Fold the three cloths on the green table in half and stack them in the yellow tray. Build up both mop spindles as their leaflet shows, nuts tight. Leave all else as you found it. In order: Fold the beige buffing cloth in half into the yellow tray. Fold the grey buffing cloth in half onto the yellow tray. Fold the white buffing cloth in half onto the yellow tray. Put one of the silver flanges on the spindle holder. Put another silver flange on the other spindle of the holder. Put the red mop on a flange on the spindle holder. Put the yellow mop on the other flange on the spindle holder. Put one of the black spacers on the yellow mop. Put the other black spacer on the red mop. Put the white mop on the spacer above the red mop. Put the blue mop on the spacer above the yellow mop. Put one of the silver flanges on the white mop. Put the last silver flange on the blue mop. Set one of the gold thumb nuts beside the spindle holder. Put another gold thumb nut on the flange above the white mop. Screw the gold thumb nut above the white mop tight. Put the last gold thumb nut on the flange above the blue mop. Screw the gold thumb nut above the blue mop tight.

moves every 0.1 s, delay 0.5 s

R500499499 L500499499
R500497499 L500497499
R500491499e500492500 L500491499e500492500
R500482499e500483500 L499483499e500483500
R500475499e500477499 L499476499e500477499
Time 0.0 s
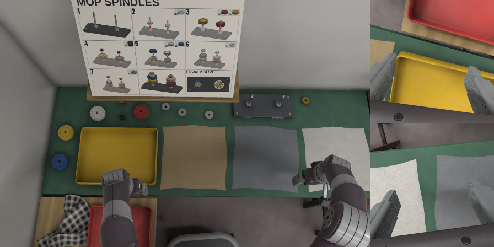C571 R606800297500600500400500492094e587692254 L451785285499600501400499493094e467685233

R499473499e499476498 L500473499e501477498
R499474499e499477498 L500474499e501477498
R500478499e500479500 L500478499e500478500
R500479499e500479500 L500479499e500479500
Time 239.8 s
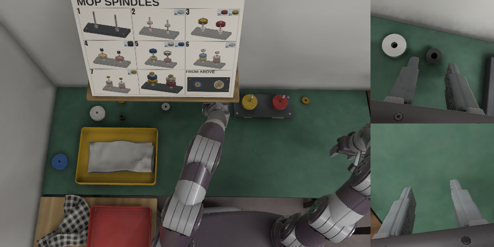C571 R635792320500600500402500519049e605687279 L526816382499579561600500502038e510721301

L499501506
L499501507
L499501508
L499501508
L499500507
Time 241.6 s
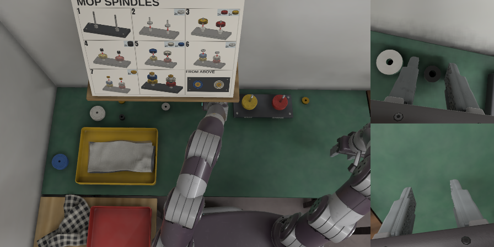C571 R635792320500600500402500519049e605687279 L526818388499579562600500502024e510724306

L500497497
L500496494
L499495491
L500494486
L501493481
L502492476
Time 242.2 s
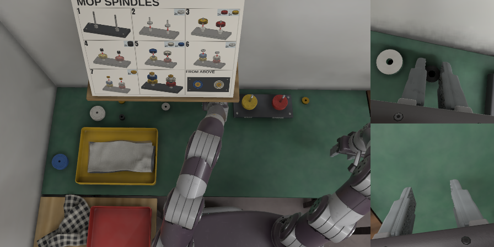C571 R635792320500600500402500519049e605687279 L526818388499579562600500502021e511723305

L503492473499499500500
L506492471499498500500
L509491471
L513488472500498500500
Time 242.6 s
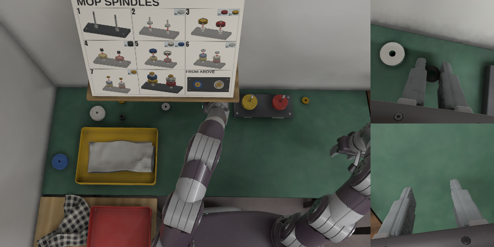C571 R635792320500600500402500519049e605687279 L526816384499579562600500502021e510722303

L516487474
L521486477499498500500
L525486482
L529486487500499500500
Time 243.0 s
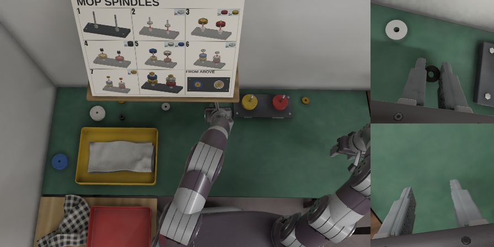C571 R635792320500600500402500519049e605687279 L529812372498579562600500504021e511715293

L531487491500499500500
L533487494
L533488497
L531487501
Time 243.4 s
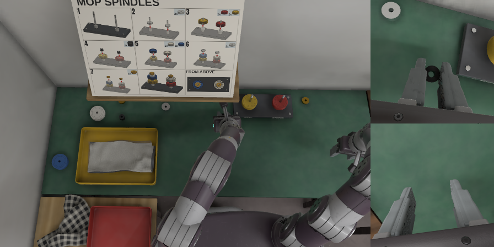C571 R635792320500600500402500519049e605687279 L538806362496579561600500506021e516710287

L527484503
L521481505
L515479507
L509478510
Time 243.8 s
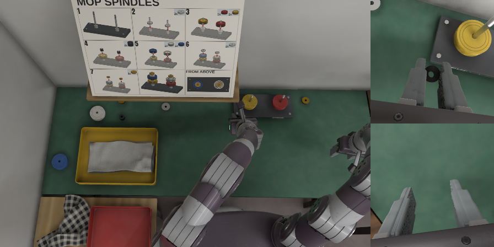C571 R635792320500600500402500519049e605687279 L550802360495579561600500507021e521708285

L505479512
L502482515
L500486518
L498491520
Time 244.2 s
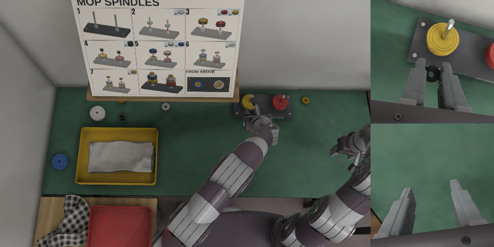C571 R635792320500600500402500519049e605687279 L560795362495579561600500507021e526708285

L497495520
L497498518
L497500515
L498500511
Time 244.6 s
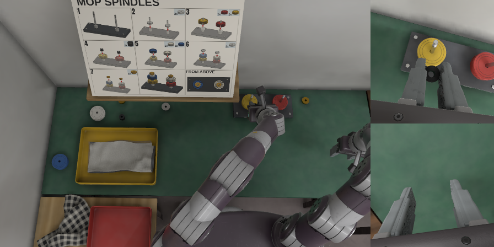C571 R635792320500600500402500519049e605687279 L563787367496579561600500507021e526707286

L498500507
L499500503
L499500501
hold
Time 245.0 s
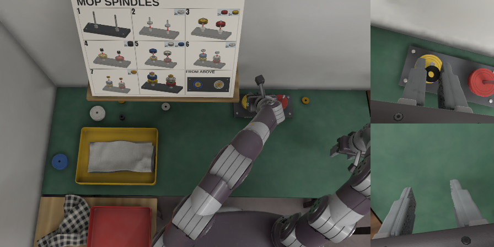C571 R635792320500600500402500519049e605687279 L562786376495579561600500507021e526709291

hold
hold
hold
L500499500
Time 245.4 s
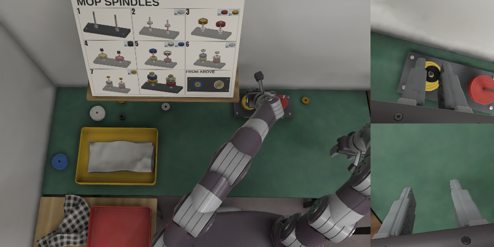C571 R635792320500600500402500519049e605687279 L562787379495579561600500507021e527712293

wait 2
L499500499
L499501499
L499501499
L500501499
L500502499
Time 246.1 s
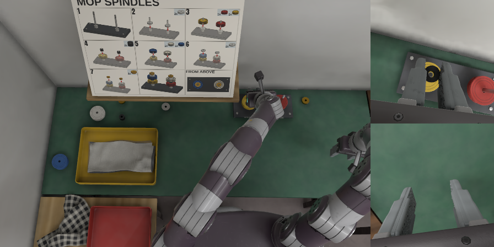C571 R635792320500600500402500519049e605687279 L562787379495579561600500507021e527712293

L499502499
L499502499
L499502499
L499502499
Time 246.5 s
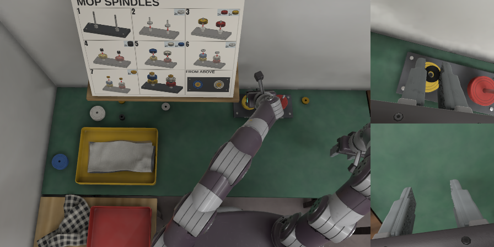C571 R635792320500600500402500519049e605687279 L562787379495579561600500507021e527712294

L499502499
L499502499
L499503499
L499504499
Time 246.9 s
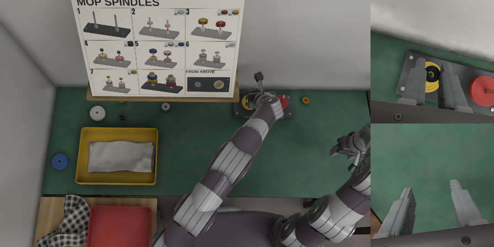C571 R635792320500600500402500519049e605687279 L562789379495579561600500507021e527713294

L499505499
L499505499
L499505499
L499505498
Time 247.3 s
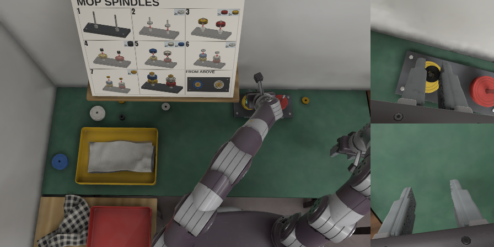C571 R635792320500600500402500519049e605687279 L562790379495579561600500507021e527714294

L499505498
L499504499
L499504499
L499504499
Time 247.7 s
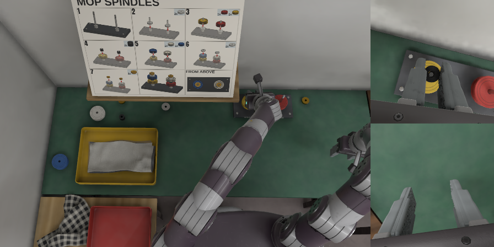C571 R635792320500600500402500519049e605687279 L562792379495579561600500507021e528715295

L499505499
L499505499
L499505499
L499504499
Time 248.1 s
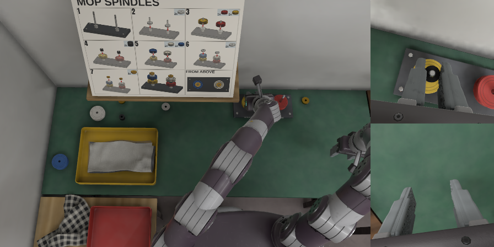C571 R635792320500600500402500519049e605687279 L562795379495579561600500507021e528716295

L499504499
L499505499
L499505499
L499505499
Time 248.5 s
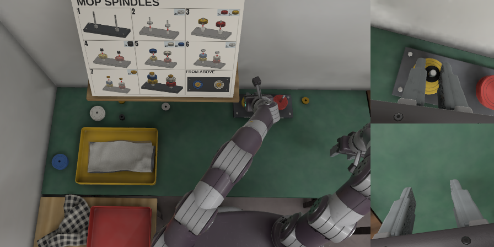C571 R635792320500600500402500519049e605687279 L562797379495579561600500507021e528717296

L499504499
L499504499
L499503499
L499503499
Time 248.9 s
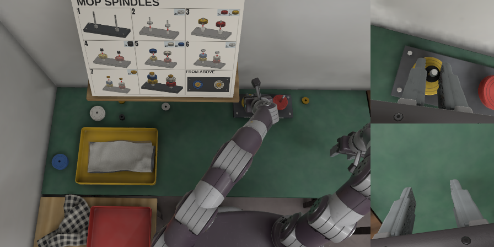C571 R635792320500600500402500519049e605687279 L562800379495579561600500507021e529719296

L499502498
L499501498
L499501499
L499501499
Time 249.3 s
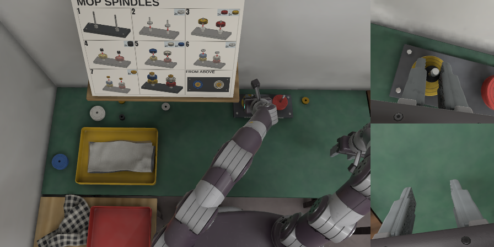C571 R635792320500600500402500519049e605687279 L562802379496579561600500507021e529720297

L499502499
L499503499
hold
L499504499
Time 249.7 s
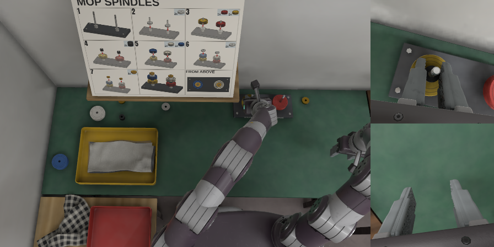C571 R635792320500600500402500519049e605687279 L562803379496579561600500507021e529721297

hold
L499499499500500500500
hold
hold
hold
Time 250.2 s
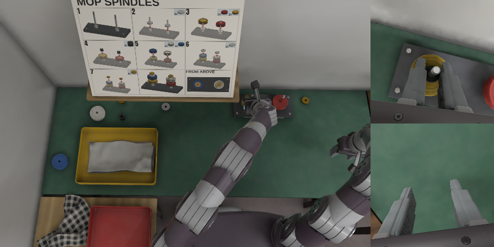C571 R635792320500600500402500519049e605687279 L562803379496579561600500507021e529721297

hold
hold
L499499499500500500517
hold
hold
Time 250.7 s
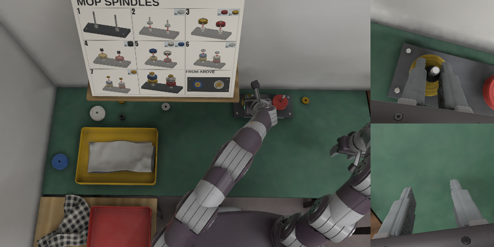C571 R635792320500600500402500519049e605687279 L562803379496579561600500507021e529721297

hold
hold
hold
L499499497
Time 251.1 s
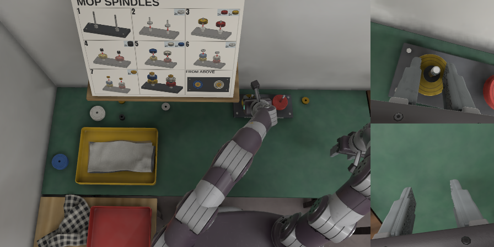C571 R635792320500600500402500519049e605687279 L562803379496579561600500507038e529721297

L499499494
L500498490
L500497485
L500497480
L500497477
L495497477
L489498478
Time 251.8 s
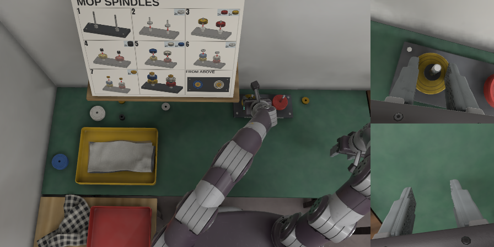C571 R635792320500600500402500519049e605687279 L562803378496579561600500507038e529719296

L482498480499499500500
L475499482499498500500
L468499485500497500500
L462500487500497500500
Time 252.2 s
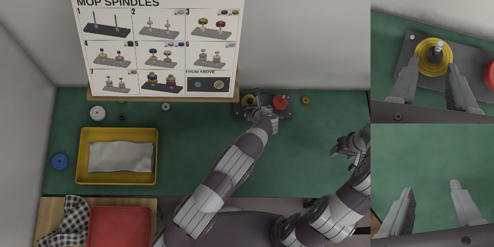C571 R635792320500600500402500519049e605687279 L562802370496579562600500507038e529715291

L458500488500496500500
L456500490500495500500
L454500492500494501500
L452501493499493501500
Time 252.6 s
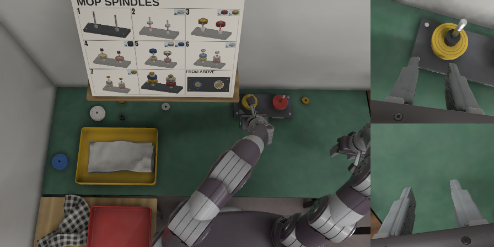C571 R635792320500600500402500519049e605687279 L556802363495579561600500508038e525711287

L449501494499492500500
L446500496500491500500
L445500497500491501500
L445501497500491501500
